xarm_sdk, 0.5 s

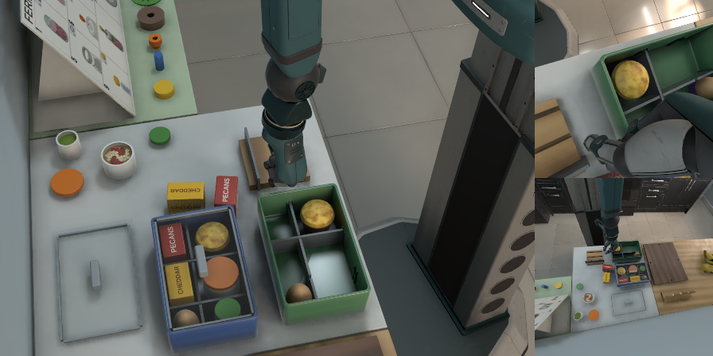R 424 7 95, 25 -57 -78, -11 78 -61, 0, tips 49 48 118, 21 45 120, 6 38 69. Camera 725 746 1076, -24 -57 -78, -93 38 0
arm.set_servo_cartesian([423.8, 7.0, 95.2, -142.0, 7.9, -165.9])
arm.set_gripper_position(0)
arm.move_thumb(49.4, 47.8, 118.3)
arm.move_index(21.3, 45.3, 120.0)
arm.move_middle(5.6, 37.5, 68.8)

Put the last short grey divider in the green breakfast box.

arm.set_servo_cartesian([430.5, -75.8, 92.8, -145.5, 11.4, -199.1])
arm.move_thumb(49.4, 47.7, 118.3)
arm.move_index(21.4, 45.3, 120.2)
arm.move_middle(5.6, 38.1, 68.1)
